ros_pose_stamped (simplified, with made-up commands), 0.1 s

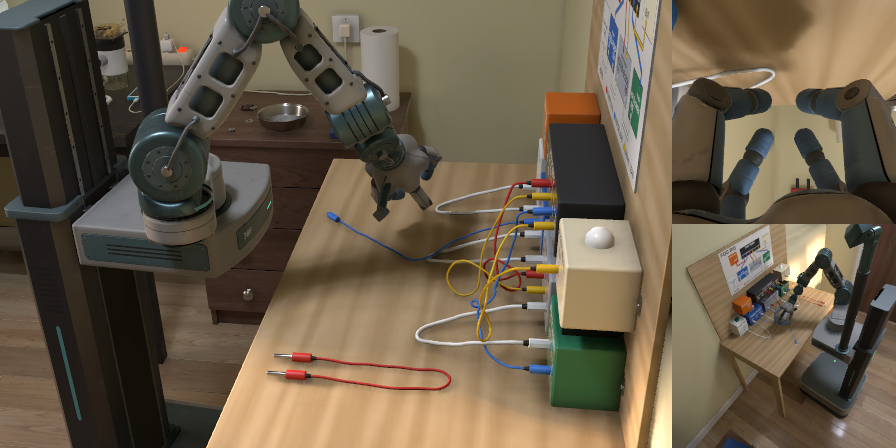R 423 189 881, 11 74 -67, -64 57 52, 39, tips 0 -29 157, 29 0 158, 0 29 158, -29 0 157. Base. Camera 676 -1212 1551, -24 85 -47, 97 25 -5
pose: {position: {x: 0.4231, y: 0.1886, z: 0.8813}, orientation: {x: -0.291, y: 0.865, z: 0.365, w: 0.185}}
gripper: {position: 0.0386}
thumb: {thumb_x: 0.0000, thumb_y: -0.0290, thumb_z: 0.1572}
index: {index_x: 0.0285, index_y: 0.0000, index_z: 0.1577}
middle: {middle_x: 0.0000, middle_y: 0.0286, middle_z: 0.1576}
ring: {ring_x: -0.0285, ring_y: 0.0000, ring_z: 0.1575}
base: {forward: 0.0000, left: 0.0000, turn_left: 0.000}

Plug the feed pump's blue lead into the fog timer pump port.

pose: {position: {x: 0.3943, y: 0.1884, z: 0.8821}, orientation: {x: -0.402, y: 0.822, z: 0.381, w: 0.133}}
gripper: {position: 0.0387}
middle: {middle_x: 0.0000, middle_y: 0.0278, middle_z: 0.1575}
